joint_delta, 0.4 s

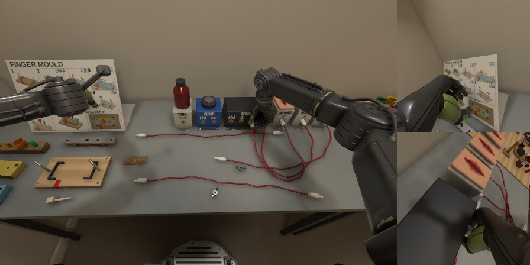R joints 80 28 -92 57 77 -87 125, 596 -237 47, 2 43 -90, -7 -90 -43, 8, tips 12 38 123, 21 60 126, 3 61 127, -13 55 123, -27 54 110. L joints 107 65 -114 119 32 -84 119, 533 365 221, 46 7 -89, -56 -75 -35, 25, tips 15 -27 124, 21 -66 125, 4 -67 125, -12 -67 121, -27 -69 109. Torso joints 460. Base. Head 0 50. Camera 94 1 575, 65 0 -76, 0 -100 0

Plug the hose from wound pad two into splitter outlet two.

R502450508400507499469492t509542475i498472487m502482492r501490496l500500500 L498497500494501503500501t500501500i500500500m500500500r500500500l500500500 B500500500
